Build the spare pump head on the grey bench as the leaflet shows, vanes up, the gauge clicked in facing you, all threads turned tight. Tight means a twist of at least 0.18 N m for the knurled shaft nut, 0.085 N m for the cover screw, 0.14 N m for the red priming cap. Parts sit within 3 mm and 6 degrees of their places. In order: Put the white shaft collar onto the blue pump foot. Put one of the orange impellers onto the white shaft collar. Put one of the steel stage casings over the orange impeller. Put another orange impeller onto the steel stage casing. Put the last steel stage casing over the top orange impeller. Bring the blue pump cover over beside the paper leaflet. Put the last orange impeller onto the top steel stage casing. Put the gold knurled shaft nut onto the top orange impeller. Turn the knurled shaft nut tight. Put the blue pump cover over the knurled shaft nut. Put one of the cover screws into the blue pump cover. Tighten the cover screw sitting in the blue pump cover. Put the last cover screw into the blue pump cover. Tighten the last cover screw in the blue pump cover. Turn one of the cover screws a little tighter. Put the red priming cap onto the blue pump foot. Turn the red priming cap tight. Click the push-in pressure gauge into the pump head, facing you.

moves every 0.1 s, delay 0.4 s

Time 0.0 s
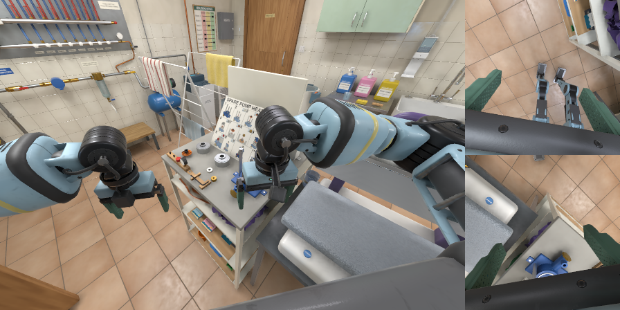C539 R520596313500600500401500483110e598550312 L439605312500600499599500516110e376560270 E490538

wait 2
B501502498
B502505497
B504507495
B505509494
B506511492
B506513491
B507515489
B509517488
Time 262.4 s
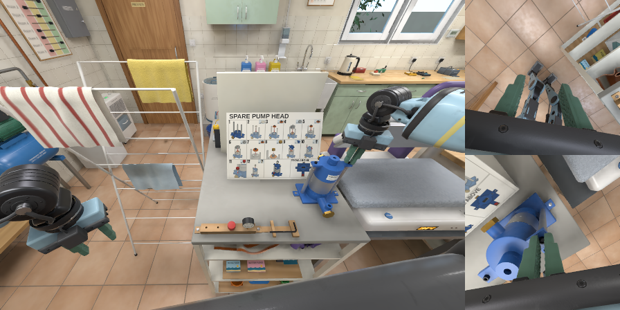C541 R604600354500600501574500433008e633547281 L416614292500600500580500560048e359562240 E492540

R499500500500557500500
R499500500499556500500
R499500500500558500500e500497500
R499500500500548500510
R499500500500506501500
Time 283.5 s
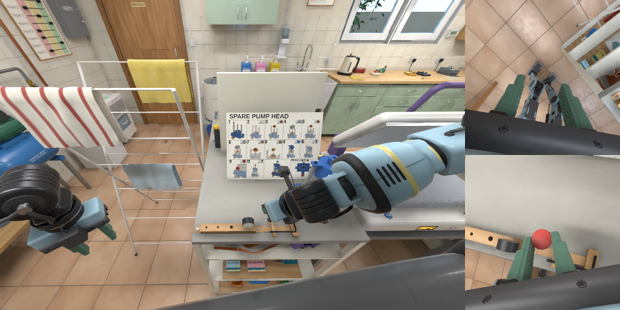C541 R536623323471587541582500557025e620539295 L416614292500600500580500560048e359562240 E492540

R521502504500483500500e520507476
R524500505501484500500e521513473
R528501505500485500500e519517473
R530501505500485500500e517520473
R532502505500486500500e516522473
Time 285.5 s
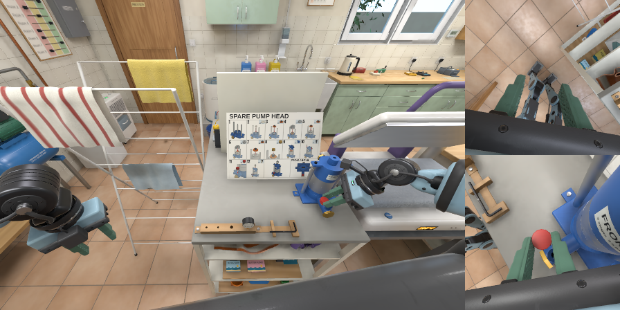C541 R583627331453587517534500594025e644555257 L416614292500600500580500560048e359562240 E492540

R511503500
R509505500
R506507500
R503507500
R500505500
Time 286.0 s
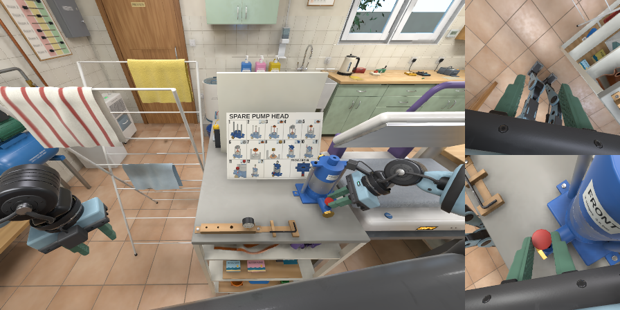C541 R589628331453587518534500594025e645555254 L416614292500600500580500560048e359562240 E492540

R500503500
hold
hold
hold
R500503500500513500505
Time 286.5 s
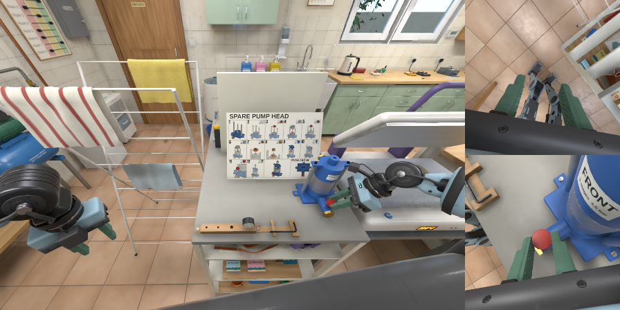C541 R590630332453586518534500594025e645555255 L416614292500600500580500560048e359562240 E492540

R500503499500526500500
R500503499500531500500
R500503499499530500500
R500503499498529500500
R500503499499529500500
R500503499499529500500
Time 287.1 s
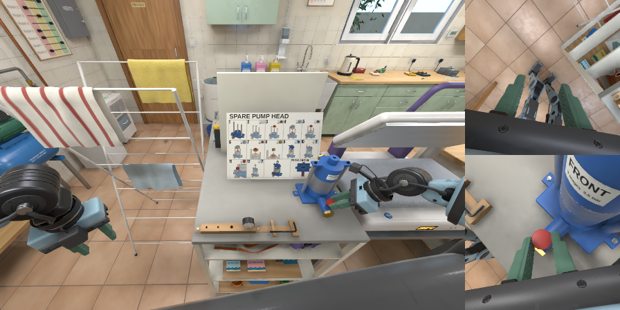C541 R590630332461586532561499579026e646557249 L416614292500600500580500560048e359562241 E492540

R499503500499529501500
R500503499499529501500
R500503499498530501500
R500503499498534501500
R501502500499537500500
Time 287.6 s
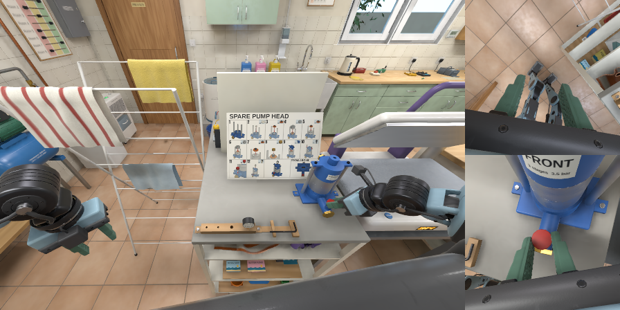C541 R590630331483586548593499535026e646557248 L416614292500600500580500560048e359562240 E492540

R501502500499539500500e488505537
R501503500499546500500
R501503500500552500500e477515548
R501503500500546500500
R501503500500531500510
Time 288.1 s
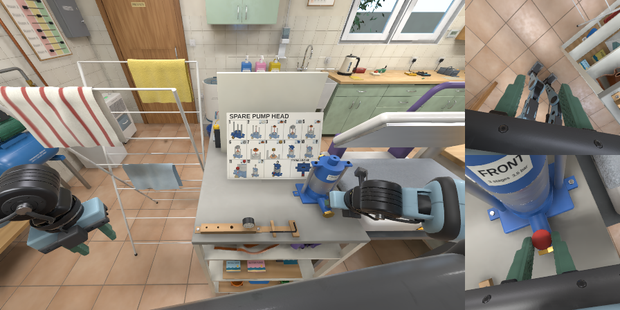C541 R590630331514586548597499474026e642556262 L416614292500600500580500560048e359562240 E492540

R502503500500504500500
R502503500500478501500
R501500499501460501500
R500499499501452501500
R500499500500453500500
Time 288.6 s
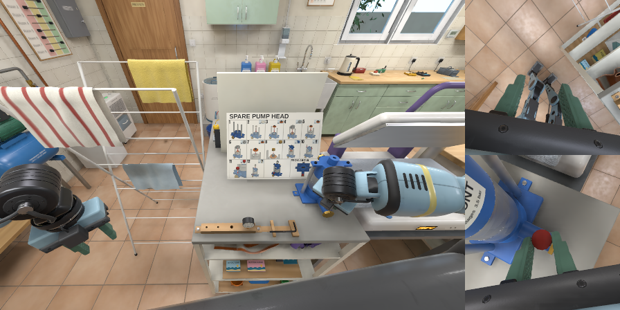C541 R590631331537587533568499427036e634561279 L416614292500600500580500560048e359562240 E492540

R500500500500458500500
R500500500501462501500
R500499500501465501500
R500499501500469500500
R500500501500471500500
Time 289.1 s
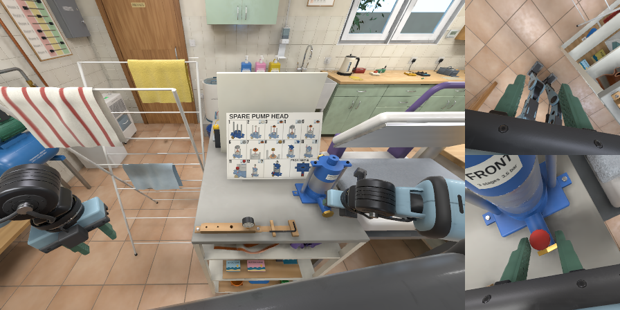C541 R590631331501587550600500499036e644557257 L416614292500600500580500560048e359562240 E492540

R500500500500471500500
R501500500500471500500
R501500500500471500500
R500500500500471500500
R500500500500471500500
